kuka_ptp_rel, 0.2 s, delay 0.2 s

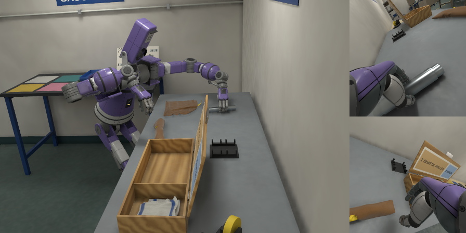R joints 144 71 -89 135 -102 85 -115, 438 -214 1044, -1 0 -100, 100 0 -1, 39, tips 15 19 124, 21 74 125, 4 74 125, -12 75 122. L joints 112 76 -89 87 116 -56 -46, 518 371 877, -4 -3 -100, -67 74 1, 26, tips 16 -27 124, 22 -68 125, 4 -67 125, -13 -68 121. Torso joints 365. Base. Camera 1631 -1292 1628, -63 69 -37, 75 66 -6

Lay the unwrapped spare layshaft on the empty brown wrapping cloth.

L: PTP_REL {A1 0.86, A2 0.27, A3 0.70, A4 0.47, A5 -0.37, A6 -1.30, A7 1.00}
L: GRIP(10.9)
